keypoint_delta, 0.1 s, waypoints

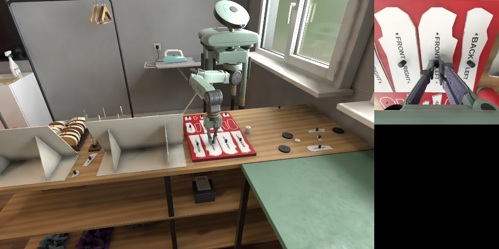R 111 623 928, 0 100 0, -99 0 -12, 9. Base. Camera 666, -2 49 87, 100 4 0

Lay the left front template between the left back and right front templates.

R500501500491500499509500501 B500500500
